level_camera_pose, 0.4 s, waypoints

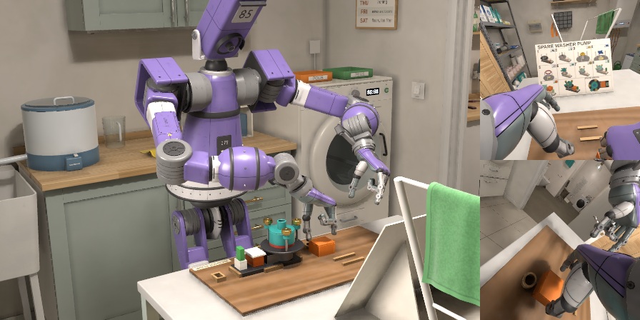R 207 597 1539, 8 98 -15, 89 0 46, 45, tips 15 6 125, 15 87 126, 6 44 74, -10 40 66. L 328 502 1560, -34 88 -32, -69 0 73, 45, tips 15 -6 125, 15 -88 126, 6 -44 74, -10 -40 66. Base. Camera 665, -1 24 97, 100 3 0
R552649635508598485589500546045t500500500i500500500m500500500r500500500 L582625640466588468431500573045t500500500i500500500m500500500r500500500 B500500500

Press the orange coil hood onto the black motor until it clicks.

R552656635508599485589500546045t500499500
